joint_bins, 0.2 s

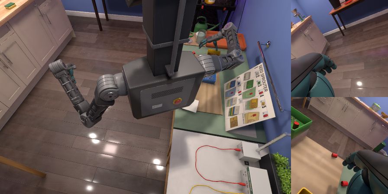R joints 28 66 -12 57 100 -89 -84, 481 -616 876, 0 1 -100, 51 86 1, 96, tips 15 -24 116, 21 118 117, 4 119 118, -13 119 114. L joints 3 26 36 119 42 -98 -9, 438 486 930, 3 -8 -100, -100 -3 -3, 96, tips 15 24 117, 21 -116 117, 4 -118 119, -13 -118 115. Torso joints 461. Base. Camera -484 203 1775, 57 -15 -81, -27 -96 -2

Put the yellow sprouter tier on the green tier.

132 128 129 104 124 127 115 255 128 128 128 128 128 128 128 128 128 128 128 128 128 128 128 128 128 128 128 255 128 128 128 128 128 128 128 128 128 128 128 128 128 128 128 128
